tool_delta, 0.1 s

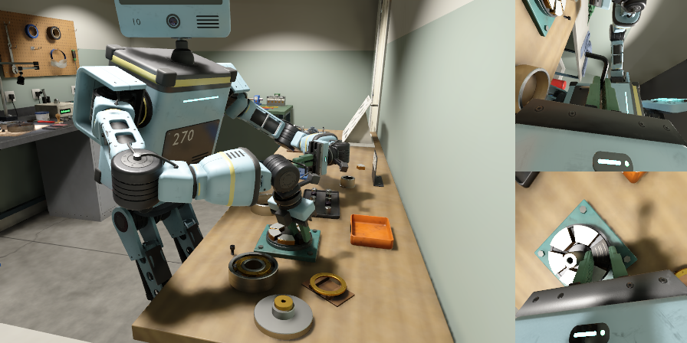R 114 431 836, 29 90 31, 72 0 -70, 29. L 126 304 1076, -78 0 -62, 1 -100 -1, 6. Base. Camera 478, 0 30 96, 100 0 0

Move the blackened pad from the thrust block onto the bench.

R508501482499500500471 L500500500500500500494 B500500500
